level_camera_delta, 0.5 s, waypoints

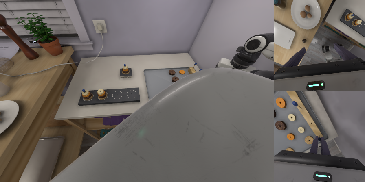R 443 429 343, 0 100 0, 82 0 -58, 12. L -419 199 30, 0 100 0, 74 0 67, 128. Base. Head -42 53. Camera 516, 0 80 60, 100 0 0

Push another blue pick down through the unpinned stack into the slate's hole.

R493461500500500500496 B500500500 E501500
